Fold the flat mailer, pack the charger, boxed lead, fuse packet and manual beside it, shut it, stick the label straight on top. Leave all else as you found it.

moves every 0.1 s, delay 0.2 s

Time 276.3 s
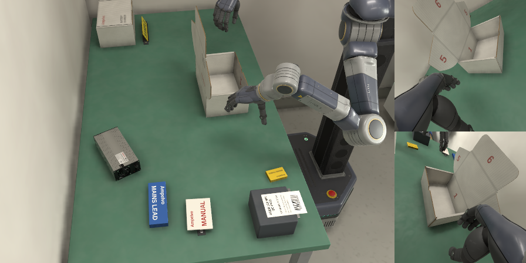C547 R528707595501600501436502423050t515514624i521579626m504579625r488580621l473582609e583689673 L535716471500600501581500442096t515512623i522394624m504394625r487393622l472396602e618706444

R508493516499518500500 L468500489500483500500
R508493516499518500500 L466500490500482500500
R508493515500517500500 L466500491499482501500
R505496509500511501500 L466500491499482501500e477491497
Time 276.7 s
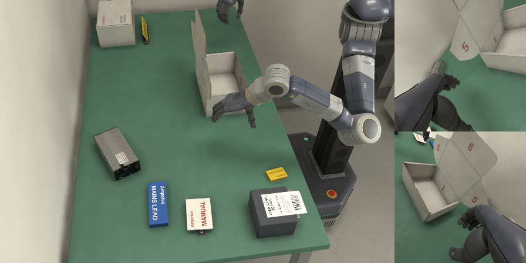C547 R531704602501600499417501444050t515514624i521579626m504579625r488580621l473582609e591688675 L521717466501600501594499466096t515512623i522394624m504394625r487393622l472396602e611703443

L466500490500482501500
L466500490500482501500
L466499491499482500500
R501499500 L466499491499482500500
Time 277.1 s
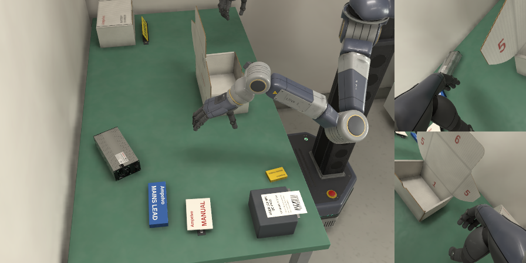C547 R532703604501600499412500452050t515514624i521579626m504579625r488580621l473582609e593688675 L506717461501600501600500493096t515512623i522394624m504394625r487393622l472396602e600699442

L466500491500482501500
L466500490500482501500e471486506
L466499490499482501500e470484507
L466499490499482500500e468485511
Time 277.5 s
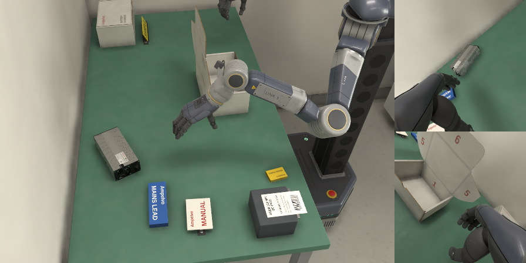C547 R532702604501600499412500452050t515514624i521579626m504579625r488580621l473582609e593687675 L490717457501600501598499521096t515512623i522394624m504394625r487393622l472396602e587694444

L466500491500482500500e467485514
L466500491499482501500e467483516
L466500490499482501500e467482520
L466500490499482500500e465478525
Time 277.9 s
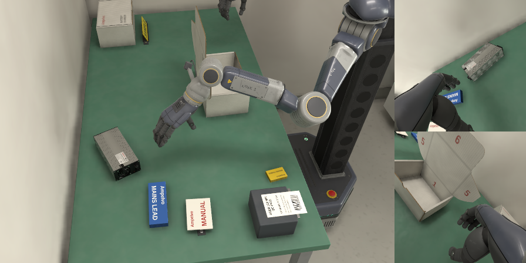C547 R532702604501600499412500452050t515514624i521579626m504579625r488580621l473582609e593688675 L474717452501600500588499547096t515512623i522394624m504394625r487393622l472396602e572687450

L468499491500483500500
L481499495500490501500
L495499499499497501500
hold
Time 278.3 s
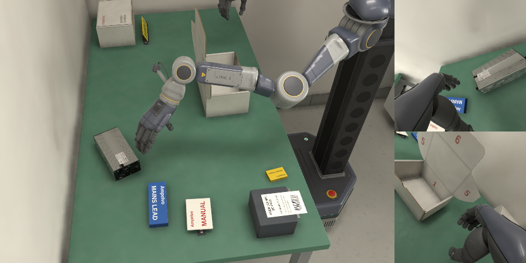C547 R532703604501600499412500452050t515514624i521579626m504579625r488580621l473582609e593688675 L461717449501600501575499566096t515512623i522394624m504394625r487393622l472396602e559678460

hold
hold
hold
L502500500
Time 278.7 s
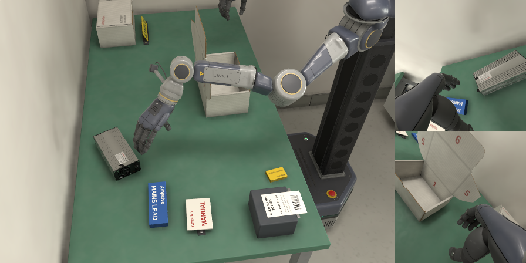C547 R532702604501600499412500452050t515514624i521579626m504579625r488580621l473582609e593688675 L461717449500600500575500566096t515512623i522394624m504394625r487393622l472396602e559678460

R500500501 L504499499
hold
hold
hold
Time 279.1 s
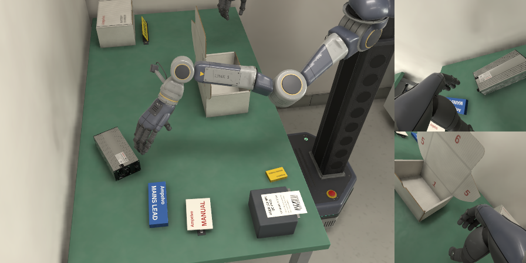C547 R532703604501600499412500452050t515514624i521579626m504579625r488580621l473582609e593688675 L462717449500600500575500566096t515512623i522394624m504394625r487393622l472396602e560679459

B501501498
B509508489
B520519474
B531529461
B536533454
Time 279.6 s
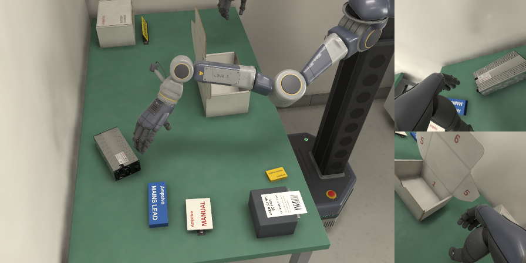C547 R532702605500600499411500454050t515514624i521579626m504579625r488580621l473582609e594688672 L458716451500600499577500564096t515512623i522394624m504394625r487393622l472396602e553679458

B535533455
B529527463
R505499503500500500500 B518517477
B506505491
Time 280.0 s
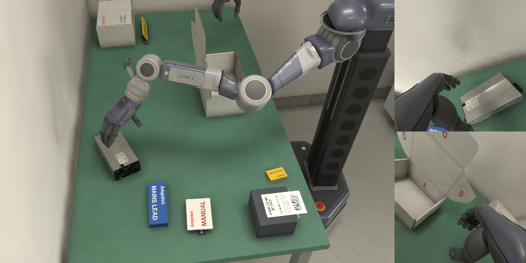C547 R524703600501600499406501466050t515514624i521579626m504579625r488580621l473582609e596688660 L430718457501600500585499553096t515512623i522394624m504394625r487393622l472396602e527679453

hold
hold
hold
hold
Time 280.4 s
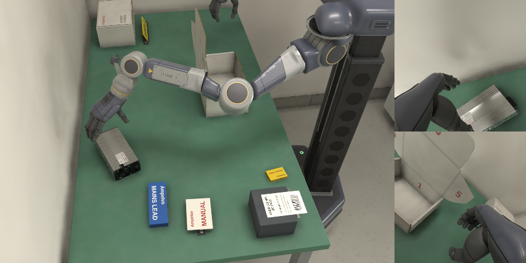C547 R524702601501600499405500469050t515514624i521579626m504579625r488580621l473582609e597687659 L427716461500600499586500551096t515512623i522394624m504394625r487393622l472396602e525679453

hold
hold
hold
hold
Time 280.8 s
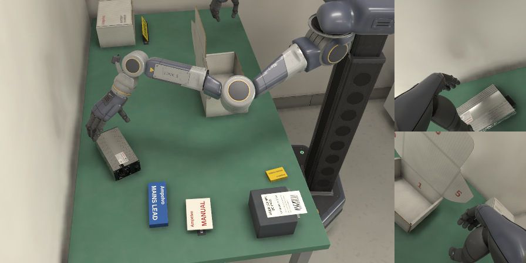C547 R523703601501600499405501469050t515514624i521579626m504579625r488580621l473582609e596687659 L426717461501600500586500551096t515512623i522394624m504394625r487393622l472396602e524679453

hold
L500519500
L499538501500499500500
L500543501
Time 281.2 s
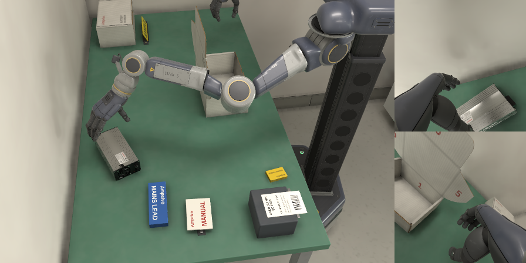C547 R524703601501600499405501469050t515514624i521579626m504579625r488580621l473582609e596687659 L426717461500600500586500551096t515512623i522394624m504394625r487393622l472396602e525680454

L500539501
L501535501501500501500
L501529500
L501522500
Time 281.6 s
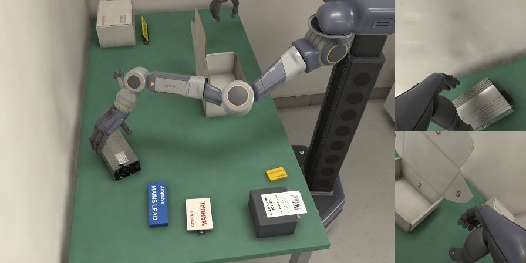C547 R523703601501600499405501469050t515514624i521579626m504579625r488580621l473582609e596687659 L425736461501600500586499552096t515512623i522394624m504394625r487393622l472395602e526687457

L501517500
L501509500
hold
hold
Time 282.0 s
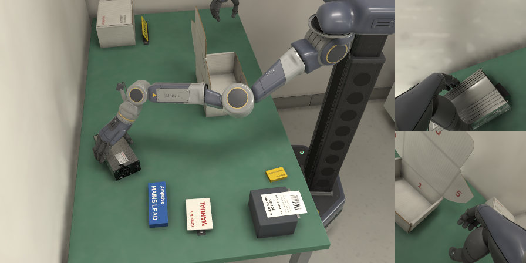C547 R524703601501600499405501469050t515514624i521579626m504579625r488580621l473582609e596687659 L425746461500600501586499552096t515514623i522394624m504394625r487393622l472396602e526690459

Li499508502m500504500r500504500l500503502
Li499510501m500505500r500505500
Li500509501m500505500r500505500
Li500501500m500505500r500505500l500503502
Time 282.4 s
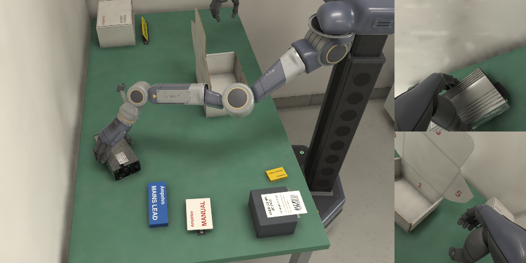C547 R524703601501600499405501469050t515514624i521579626m504579625r488580621l473582609e596687659 L425746461500600501586500552096t515514622i521400625m504397625r487396622l472397603e526690459

Lm500505500r500505500l500504502
Lm500505500r500505500
Lm500505500r500505500
Lm500505500r500505500l500502501
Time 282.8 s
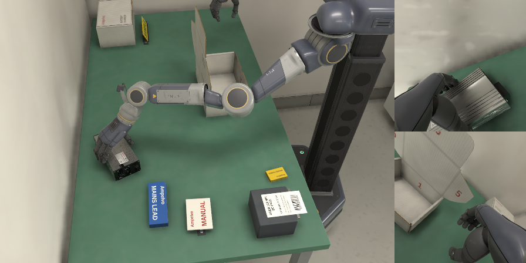C547 R524703601501600499405501469050t515514624i521579626m504579625r488580621l473582609e596687659 L425746461500600501586500552096t515514622i521401625m504403625r488403622l472402606e526690459

Lt500491503i500505501m500502500l500505502
Lt500476505i500512502m500505500r500502500
Lt501462505i500519502m500508500r500504500l500499500
Lt501459504i500519501m500510500r500505501l501502501
Lm500511500r500507501l501503501
Lt500465503i499520501m500512500l500501501
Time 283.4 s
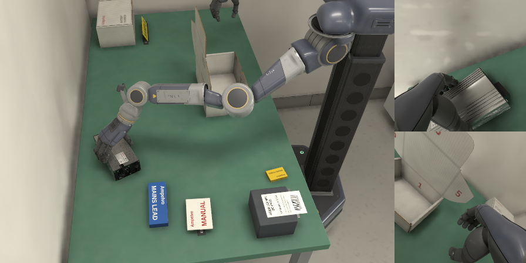C547 R524703601501600499405501469050t515514624i521579626m504579625r488580621l473582609e596687659 L425745461500600501586500552090t515509624i521404626m504404625r487404621l472403606e526690459

L501498499t500467503l500502501
L501489499l500501501
L501477499l500504502e498490493
L502461500
L507451500t498467502r501506500l500503501
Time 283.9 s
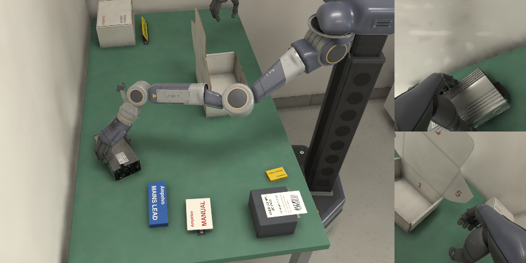C547 R523703601501600499405501469050t515514624i521579626m504579625r488580621l473582609e596687659 L426744461501600501586499552087t516507625i520404625m504404626r487405622l472405607e526688457

L520453498499502501500
L531463496499504500500
L539472494500505499500t496468502r501507500l500501501
L543474494501506500500e526509471
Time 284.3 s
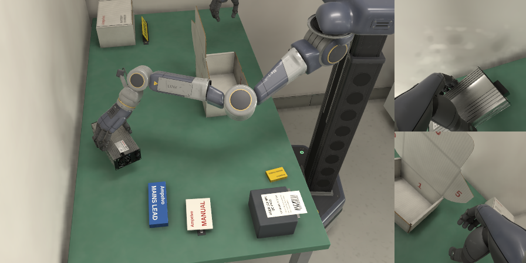C547 R523703601501600499405501469050t515514624i521579626m504579625r488580621l473582609e597687659 L431726460499600500586501550087t517506625i520404625m504405626r487405622l472406607e531687448

L545475494500506500500e527507473
L545475494500506499500t496468502i500520501m501512499l500504501e526506477
L544476494500506499500e525505480
L544476494500506499500l500502501e525504482
